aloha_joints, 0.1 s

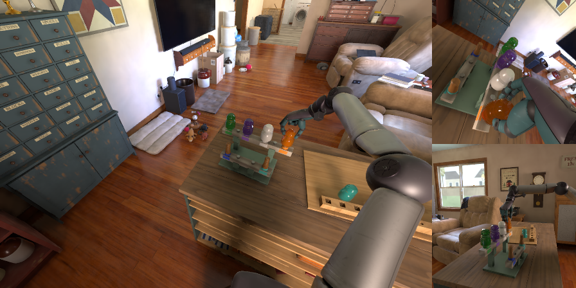R joints 13 56 40 42 0 74 -66, 699 122 236, -2 -3 -100, 26 96 -3, 39, tips 16 18 124, 24 71 125, 6 74 125, -10 40 61, -21 39 56. Torso joints 624. Base. Camera 19 187 734, 66 30 -69, 41 -91 0
[0.225, 0.982, 0.706, 0.739, -0.008, 1.287, -1.159, 0.41, 0.016, 0.018, 0.124, 0.024, 0.071, 0.125, 0.006, 0.074, 0.125, -0.010, 0.040, 0.061, -0.021, 0.039, 0.056, 0.624, 0.000, 0.000, 0.000]

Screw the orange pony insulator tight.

[0.251, 0.854, 0.637, 0.957, 0.006, 1.027, -0.906, 0.26, 0.017, 0.046, 0.116, 0.022, 0.058, 0.122, 0.006, 0.058, 0.120, -0.010, 0.040, 0.058, -0.021, 0.039, 0.054, 0.624, 0.000, 0.000, 0.000]
